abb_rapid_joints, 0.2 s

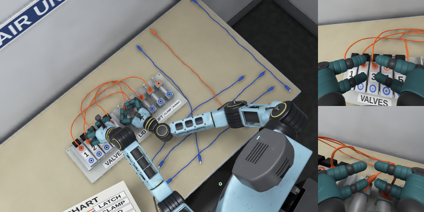R joints 31 6 -58 64 122 47 -3, 658 -42 89, 99 -2 -17, 1 -99 17, 11, tips 19 -14 109, 19 13 109, -19 13 109, -19 -13 108. L joints 32 -8 -17 79 164 68 -84, 676 110 151, 72 6 -69, -13 -97 -22, 13, tips 19 15 109, 19 -15 109, -19 -15 109, -19 15 109. Torso joints 810. Base. Camera 154 288 1703, 22 -25 -94, -82 -57 -4
T_ROB_R: MoveAbsJ [31.3,6.0,-58.0,63.6,121.9,46.6,-2.8], vmax, fine, tool0;
T_ROB_R: g_MoveTo 10.7;
T_ROB_R: Set_thumb [18.6,-13.9,109.0];
T_ROB_R: Set_index [18.6,13.0,108.6];
T_ROB_R: Set_middle [-18.6,13.4,108.7];
T_ROB_R: Set_ring [-18.6,-13.2,108.4];
T_ROB_L: MoveAbsJ [31.5,-7.7,-16.6,78.7,164.1,67.8,-83.8], vmax, fine, tool0;
T_ROB_L: g_MoveTo 13.3;
T_ROB_L: Set_thumb [18.6,14.5,109.4];
T_ROB_L: Set_index [18.6,-15.0,109.3];
T_ROB_L: Set_middle [-18.6,-14.9,109.2];
T_ROB_L: Set_ring [-18.6,14.9,109.3];
Set_torso [810.3];
Set_base [0.0,0.0,0.0];

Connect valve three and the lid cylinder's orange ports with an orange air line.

T_ROB_R: MoveAbsJ [31.0,3.1,-57.0,61.6,120.5,49.5,0.7], vmax, fine, tool0;
T_ROB_R: g_MoveTo 14.3;
T_ROB_R: Set_thumb [18.6,-15.2,109.1];
T_ROB_R: Set_index [18.6,15.0,108.8];
T_ROB_R: Set_middle [-18.6,14.9,109.4];
T_ROB_R: Set_ring [-18.6,-15.1,109.1];
T_ROB_L: MoveAbsJ [31.5,-7.7,-16.6,78.8,164.1,67.8,-83.8], vmax, fine, tool0;
T_ROB_L: g_MoveTo 13.2;
T_ROB_L: Set_thumb [18.6,14.9,109.6];
T_ROB_L: Set_index [18.6,-14.8,109.1];
T_ROB_L: Set_middle [-18.6,-15.7,109.8];
T_ROB_L: Set_ring [-18.6,15.0,109.6];
Set_base [0.0,0.1,0.0];
